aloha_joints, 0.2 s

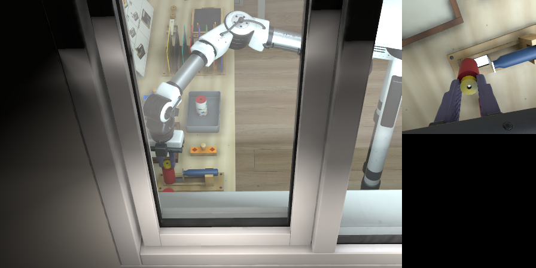R joints -6 107 -103 72 -69 83 155, 702 409 98, -1 0 -100, -98 -18 1, 24. Torso joints 553. Base. Camera 176 1437 1433, 25 -64 -73, -95 -31 -6
[-0.106, 1.869, -1.800, 1.264, -1.207, 1.457, 2.703, 0.22, 0.553, 0.000, 0.000, 0.000]

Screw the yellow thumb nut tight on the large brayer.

[-0.109, 1.880, -1.817, 1.261, -1.187, 1.446, 2.897, 0.35, 0.553, 0.000, 0.000, 0.000]
